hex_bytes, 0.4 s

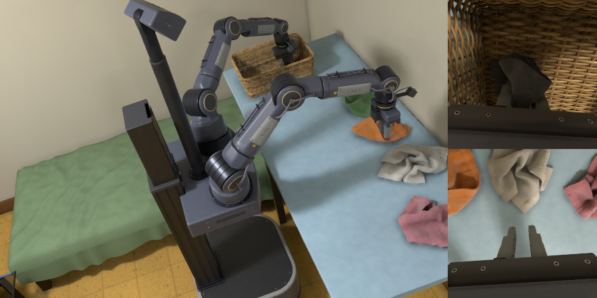R 298 1189 1202, 0 100 -1, 26 -1 -97, 20. L 21 1363 1937, 10 100 2, -96 10 -25, 24. Base. Camera 2201, -15 68 71, 98 22 0

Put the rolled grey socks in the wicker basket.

800800800800800800D197FA7BE8247777FA7FFC98800800800
